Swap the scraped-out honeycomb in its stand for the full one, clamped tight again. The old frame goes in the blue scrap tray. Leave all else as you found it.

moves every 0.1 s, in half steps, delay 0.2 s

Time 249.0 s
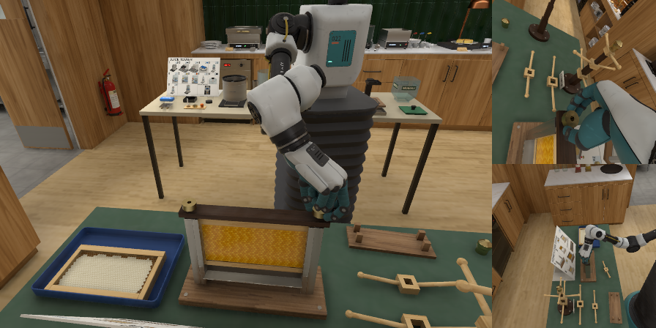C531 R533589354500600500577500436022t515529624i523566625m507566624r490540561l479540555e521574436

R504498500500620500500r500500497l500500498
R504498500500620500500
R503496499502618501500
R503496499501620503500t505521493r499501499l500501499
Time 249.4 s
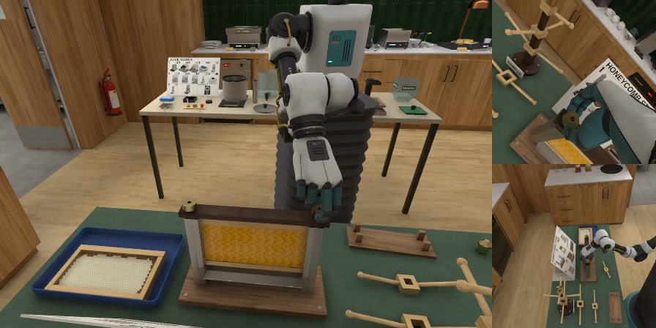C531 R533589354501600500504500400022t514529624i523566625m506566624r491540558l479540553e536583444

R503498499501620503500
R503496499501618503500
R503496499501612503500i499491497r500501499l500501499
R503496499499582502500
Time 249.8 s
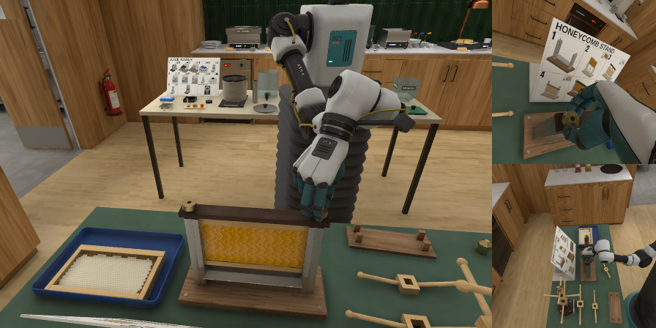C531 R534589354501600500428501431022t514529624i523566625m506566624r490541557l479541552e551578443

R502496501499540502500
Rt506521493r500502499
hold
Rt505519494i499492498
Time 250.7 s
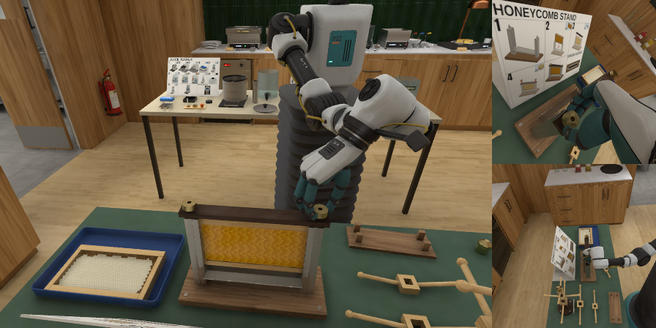C531 R534589354501600500405500470023t514528624i524566625m506566624r490542556l478542551e554569437

R500496504497386501500t501493500i500504500l501498505
R500496504497386501500t501496500i500503500m501503500r500499507l500498504
R500496504499384502500r500499505l501498504
R501496503500384500500r500500504l501498503
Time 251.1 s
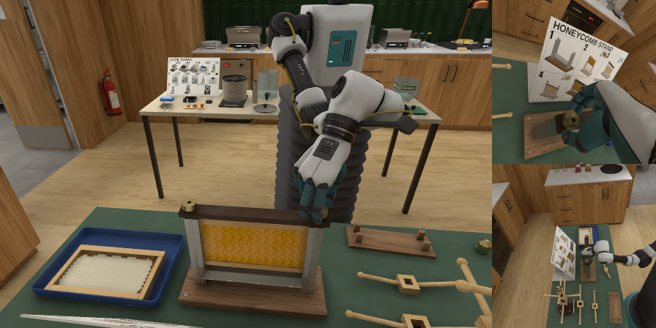C531 R534589354501600500441501419037t514521624i524573625m505573625r490541559l478541552e550579443

R502498501500384500500t500502500m500500501r500500503l500500504
R502496501500384500500t500505500i500496500m500496500
R501496503501384498500t500505500i500495500m500495500
R501496503501384498500t500511500i500489500m500488500
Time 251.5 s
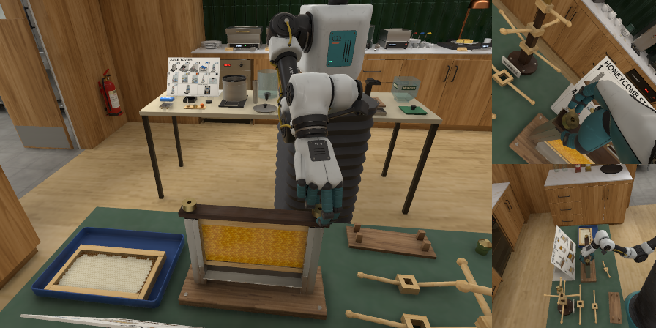C531 R534589354500600500510500400039t515520624i524574625m506574625r490540564l479538557e535582443

R501496503501384498500t500501500i500501500m500499500
R501494503499412497500t501508498i500498499m500498499r500500499l501500499
R501494503501454498500t500516495i499496498m500496497r500500497l501500497
R503496504501516498500t501521493i499491498m499492497
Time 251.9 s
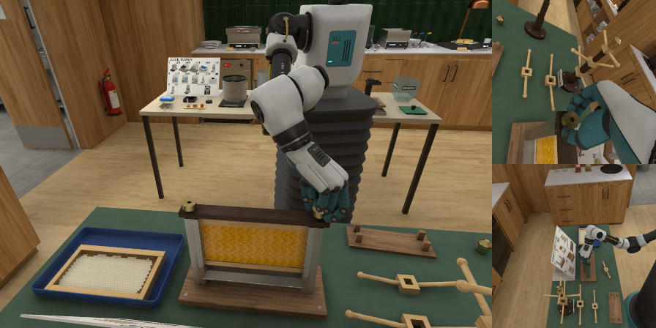C531 R534589354499600500586501449025t516526625i524566625m506566625r490540566l478539559e522572435

R505496503501572498500r500500497
R505496503500606500500t501520494i499491498m500492498r500500497l500500498
R505496503500618500500t502520494l500500498
R506496501501620498500r500500497l501501498
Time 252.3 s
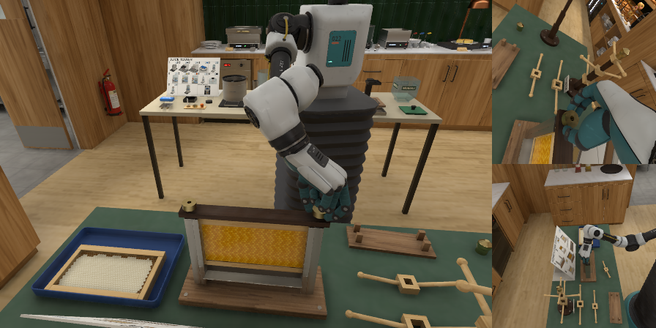C531 R533589354500600499585500447022t515529623i524567625m506565624r490540563l479539556e521573436

R504496500501620498500t504520494r500500497l501501498
R504496500502618501500m499492497l500501498
R504496500502618501500
R504496500502618501500r499501498l500501498
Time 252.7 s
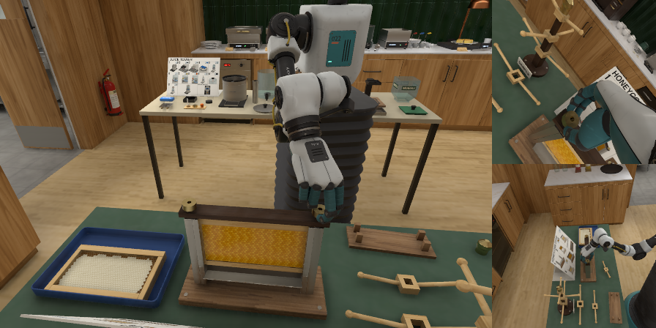C531 R533589354501600500528499404022t514528624i524566624m507565624r491540560l479540554e535583444

R504496500501620503500
R504496500501618503500
R504496500499614502500t505521493r500502499l500501499
R504496500499590502500t502511497i499496499m500496499r500501500
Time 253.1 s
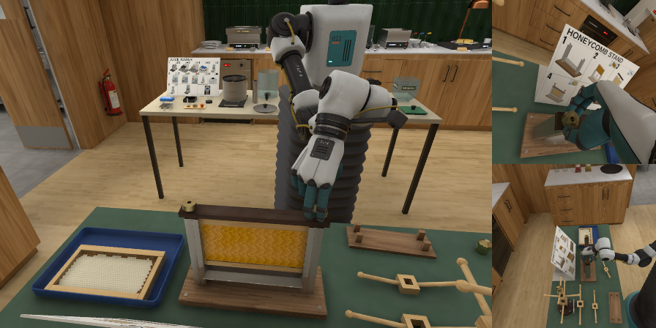C531 R533589354501600501439501421022t514528624i524566625m506565624r490541557l479541552e550579443

R503494499499550502500t500499500i500499500m500499500r500499500l500500501
R502496501499494502500t500498500i500502500m500502500r500499501l500499501
R504496502500438500500t501496500i500504500m500504500
R503496504500402500500t501494500i500507500m500507500r500500502l501499502
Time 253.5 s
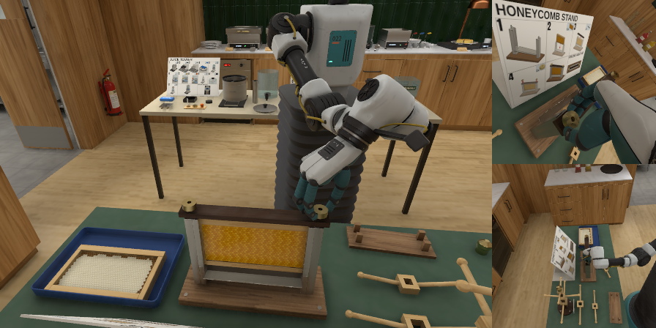C531 R534589354501600500405501470024t513527624i523566625m506566625r490542556l478542551e554569437

R500494504499390502500t501494500m500507500l501499504
R500496504499386502500m501504500r500499506l500499503
R501496503499384502500i500501501r500499504
R501496503500384500500m500500501l500500502
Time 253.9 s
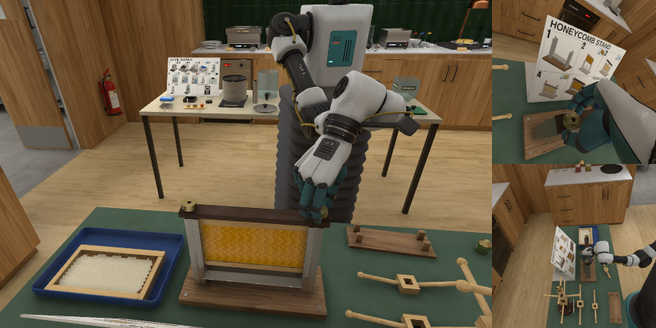C531 R534589354501600500438501422036t514521624i524572625m506573625r490541558l479541554e551579443

R501496503500384500500r500500502
R501496503500384500500t500505501i500496500m500496501r500500504l501499504
R501496503501384498500t500504501m500495500
R501496503501384498500t500511501i500489500m500488500
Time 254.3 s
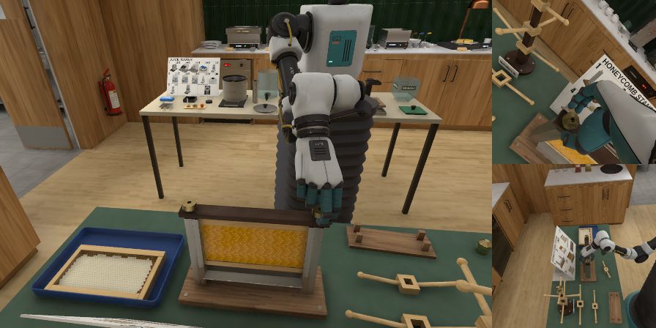C531 R534589354499600500516500401039t515520624i524573626m506574625r490540563l478540556e536583443

R499496502501382498500t500503499i500497499m500497499
R501496503501404498500t501510497i499494498m500495498r500501498l500500499
R501494503501446498500t501517494i499493497m500494496r500500497l500500497
R501496503501502498500t501522493i499490497m500491496r500500497l501500497
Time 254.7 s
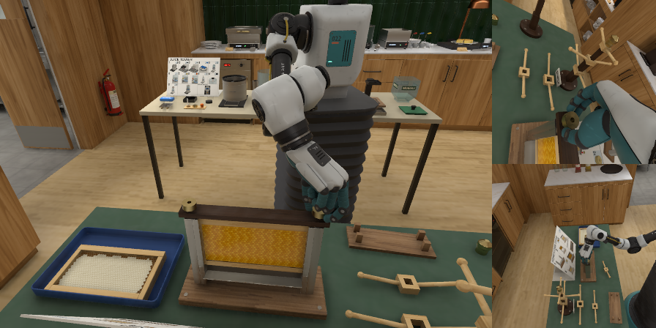C531 R534589354499600500584501446025t515526625i524566626m506565626r490540566l479539559e522573436

R503496504501562498500t501520494r500500497
R503494504500600500500i498490497r500500497l501501498
R504494502500614500500i498490498r500500497l500500498
R504496502500618500500m499491497r500500497l500500498
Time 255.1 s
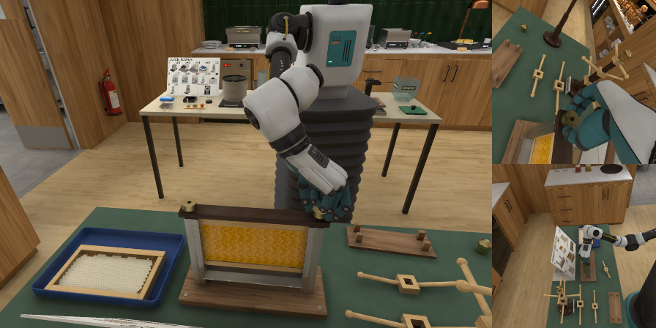C531 R533589354500600500586500450022t515528624i524565624m507565624r490540563l479539557e521572435

R504496502500618500500t503520494r500500497l500500498
R504496502500618500500
R504496502501618503500r500501498l500501498
R504496502501618503500
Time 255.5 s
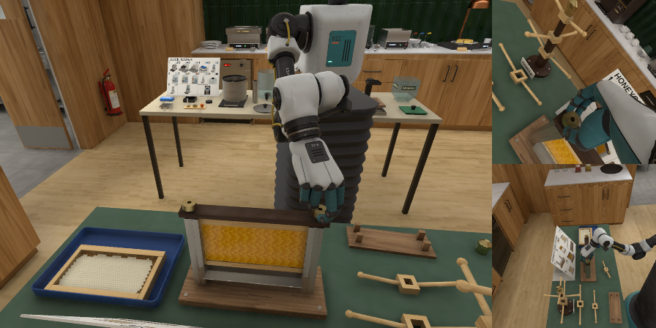C531 R534589354501600500522500402022t514528624i524565625m506565624r490540559l479539554e534583443

R504496500501618503500
R504496500501616503500t504520494r499501499l500501499
R504496502502614501500
R502496501501598503500
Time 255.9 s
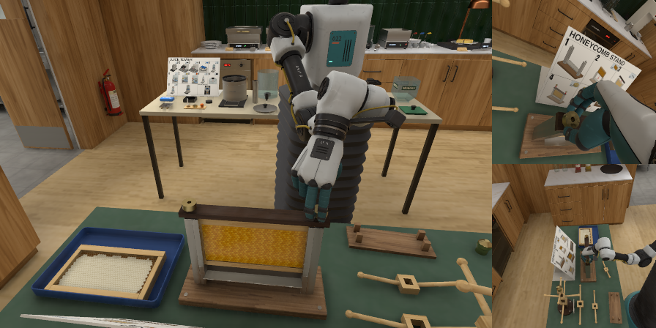C531 R534589354501600500442500419021t514528624i524565625m506565624r491541558l479540552e550579444

R502494501501556503500r500501499
hold
hold
R504496502500502500500t504517495i499492497m500492497r500501499
